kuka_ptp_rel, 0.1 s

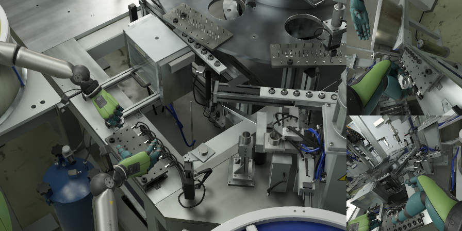R joints 65 37 -65 120 28 -55 125, 560 32 305, 24 88 -41, 96 -26 -1, 96, tips 15 -12 123, 21 105 125, 4 106 125, -13 107 122, -28 104 102. L joints 105 69 -121 102 123 -33 -85, 555 300 138, 47 2 -88, -8 100 -2, 22, tips 15 -21 124, 15 -71 125, 6 -45 63, -10 -43 56, -22 -42 51. Camera 338 -1074 1743, 19 62 -76, 93 -35 -5

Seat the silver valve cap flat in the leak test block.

L: PTP_REL {A1 -1.66, A2 -0.22, A3 0.13, A4 -0.78, A5 1.03, A6 0.92, A7 -1.94}
L: GRIP(7.1)
